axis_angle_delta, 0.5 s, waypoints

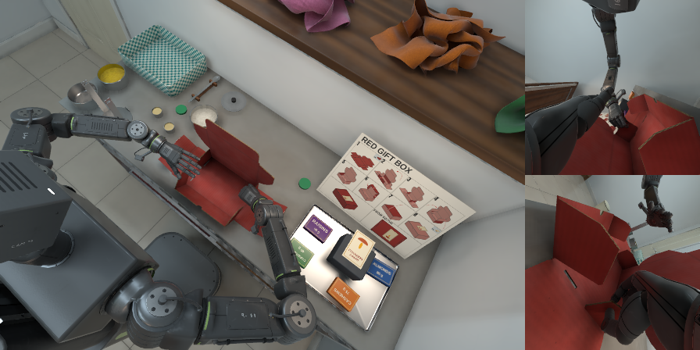R 480 -134 40, 42 12 -90, -5 99 11, 0, tips 15 29 91, 17 41 91, 6 38 53, -8 36 47, -18 35 42. L 399 84 122, 29 -57 -77, 13 82 -56, 25, tips 51 -85 64, 22 -117 86, 4 -128 87, -14 -117 87, -35 -99 75. Base. Camera 206 -308 967, 37 19 -91, 61 -79 8

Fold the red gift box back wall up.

right position: 0.1 0.0 -0.2; rotation: -0.49 0.86 -0.14 0.2; thumb: 0.3 0.9 -0.3; index: 0.2 -1.1 -0.8; middle: 0.0 -0.1 0.1; ring: 0.0 -0.1 0.1; little: 0.0 0.0 0.0
left position: -1.2 2.0 -4.7; rotation: 0.06 -1.00 -0.01 9.2; gripper: 2.5; thumb: -0.4 -0.3 -0.2; index: 0.0 -0.1 -0.1; middle: 0.0 0.0 -0.2; ring: 0.0 -0.4 -0.4; little: 0.2 -0.4 -0.4
base: 0.0 0.0 0.0
